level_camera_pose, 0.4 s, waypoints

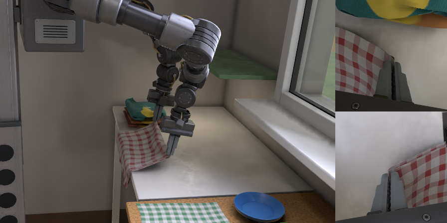R 55 572 1244, -17 99 -3, -97 -17 -18, 2. L -5 572 1562, -17 99 -4, 97 17 18, 3. Base. Camera 1386, 3 32 95, 100 -8 0
R514643561483599497403483482002 L499643641483599496597517518003 B500500500

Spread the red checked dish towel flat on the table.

R523648563485599497403485482000 L509647643485599497597516517004
